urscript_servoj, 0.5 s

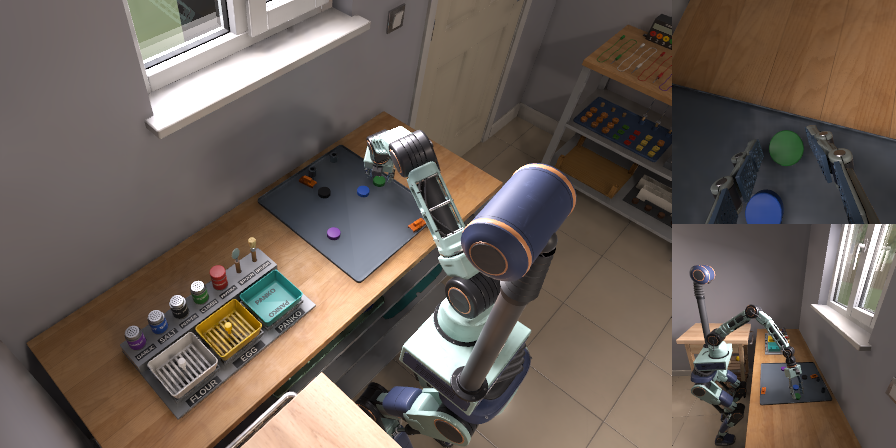R joints 11 48 -23 88 2 25 37, 588 -356 41, 21 -39 -90, -88 -47 0, 58. Torso joints 309. Base. Camera -187 792 1364, 42 -50 -76, -74 -67 4
servoj([0.1910, 0.8348, -0.3954, 1.5425, 0.0325, 0.4345, 0.6478])
rq_move(148)
set_torso([0.309])
set_base([0.000, 0.000, 0.0000])

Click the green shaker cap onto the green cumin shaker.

servoj([0.1929, 0.8470, -0.3927, 1.5424, 0.0352, 0.4224, 0.6493])
rq_move(221)
